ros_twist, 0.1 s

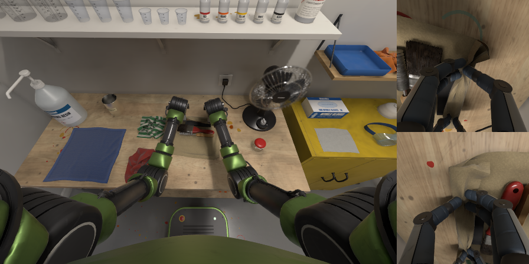R 661 -75 931, 11 0 -99, -99 4 -11, 4, tips 0 -11 144, 12 11 146, -12 11 145. L 672 93 932, 11 0 -99, 99 2 11, 0, tips 0 8 142, 12 -3 145, -12 -8 145. Base. Head 0 58. Camera 100 0 1677, 53 0 -85, 0 -100 0

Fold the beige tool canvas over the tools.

right_twist: {linear: {x: 0.000, y: 0.000, z: 0.000}, angular: {x: 0.00, y: 0.00, z: 0.00}}
right_gripper: {position: 0.000}
right_thumb: {thumb_x: 0.000, thumb_y: 0.017, thumb_z: -0.006}
right_index: {index_x: 0.000, index_y: -0.011, index_z: 0.000}
right_middle: {middle_x: 0.000, middle_y: -0.010, middle_z: -0.002}
left_twist: {linear: {x: 0.000, y: 0.000, z: 0.000}, angular: {x: 0.00, y: 0.00, z: 0.00}}
left_gripper: {position: 0.000}
left_thumb: {thumb_x: 0.000, thumb_y: 0.000, thumb_z: 0.000}
left_index: {index_x: 0.000, index_y: 0.000, index_z: 0.000}
left_middle: {middle_x: 0.000, middle_y: 0.000, middle_z: 0.000}
cmd_vel: {linear: {x: 0.000, y: 0.000}, angular: {z: 0.00}}
head: {pan: 0.00, tilt: 0.00}
